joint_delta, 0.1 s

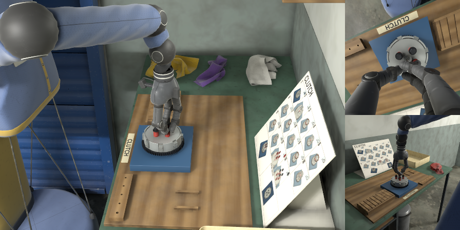R joints 122 31 -117 117 -70 19 97, 675 -119 923, 1 0 -100, 25 97 1, 0, tips 0 -10 176, 15 1 174, -15 9 176. Torso joints 553. Base. Camera 1049 -1318 1805, -23 80 -56, 96 26 -3

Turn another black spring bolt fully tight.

R497495499498499500501500t500511495i500500500m500494498 B500500500
